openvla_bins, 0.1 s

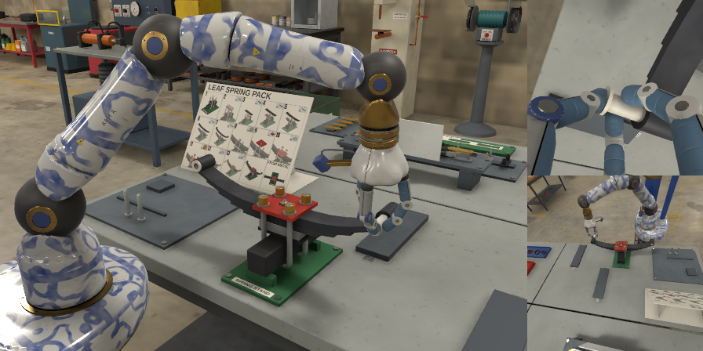R 192 80 818, 9 89 45, 61 -41 68, 13, tips 0 -13 146, 14 7 146, -13 6 146. Base. Camera 1441, -2 -93 -38

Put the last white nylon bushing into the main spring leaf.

130 127 130 128 128 128 0 128 128 128 129 128 128 126 128 129 128 128 128
